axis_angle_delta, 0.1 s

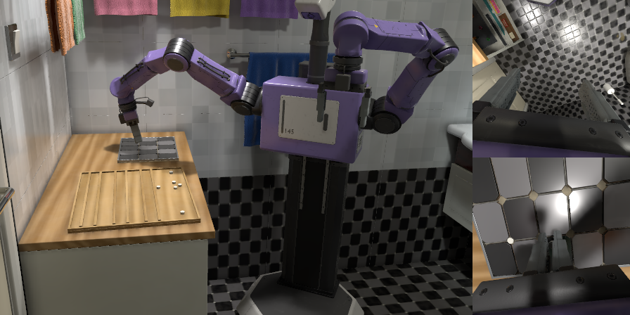R 126 -682 50, -14 20 -97, 81 59 0, 11. L 485 172 318, 0 0 -100, 0 100 0, 94. Base. Camera 1621 366 597, -87 -36 -33, -39 92 3

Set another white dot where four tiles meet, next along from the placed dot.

right position: -2.3 -0.5 -0.5; rotation: -0.37 0.91 0.16 0.3; gripper: 0.7
left position: 0.0 0.0 0.0
base: 0.0 0.0 0.0
